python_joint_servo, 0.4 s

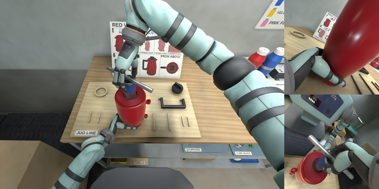R joints 82 20 -43 82 155 -127 -16, 384 44 1129, -1 -1 -100, -80 59 0, 34, tips 13 15 104, 20 62 105, 5 63 105. L joints -10 18 -28 115 32 -18 68, 379 46 890, 29 -93 -24, -95 -30 0, 81, tips 13 7 104, 18 -92 102, 4 -86 106. Torso joints 298. Base. Head 0 48. Camera 108 1 1419, 61 0 -79, 0 -100 0
right.servo_j([1.434, 0.353, -0.756, 1.425, 2.711, -2.224, -0.278])
right.gripper.move(0.034)
right.move_thumb(0.013, 0.015, 0.104)
right.move_index(0.020, 0.062, 0.105)
right.move_middle(0.005, 0.063, 0.105)
left.servo_j([-0.169, 0.321, -0.494, 2.009, 0.558, -0.314, 1.185])
left.gripper.move(0.081)
left.move_thumb(0.013, 0.007, 0.104)
left.move_index(0.018, -0.092, 0.102)
left.move_middle(0.004, -0.086, 0.106)
torso.move(0.298)
base.move(0.000, 0.000, 0.000)
head.move(0.001, 0.838)

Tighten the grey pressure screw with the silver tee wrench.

right.servo_j([1.425, 0.350, -0.757, 1.426, 2.701, -2.223, -0.283])
right.gripper.move(0.020)
right.move_thumb(0.015, 0.035, 0.099)
right.move_index(0.018, 0.051, 0.103)
right.move_middle(0.005, 0.053, 0.102)
left.servo_j([-0.170, 0.320, -0.493, 2.009, 0.558, -0.319, 1.187])
left.gripper.move(0.069)
left.move_thumb(0.014, -0.016, 0.107)
left.move_index(0.019, -0.082, 0.105)
left.move_middle(0.003, -0.066, 0.105)
